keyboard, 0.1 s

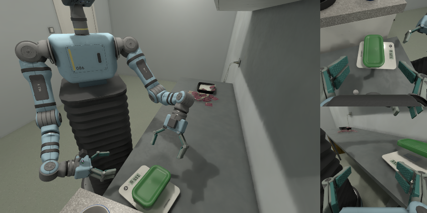R -218 587 468, 83 34 44, 47 0 -88, 110. L 29 473 437, -36 76 -55, -83 0 55, 120. Camera 656, 1 51 86, 100 -2 0

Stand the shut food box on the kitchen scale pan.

esc
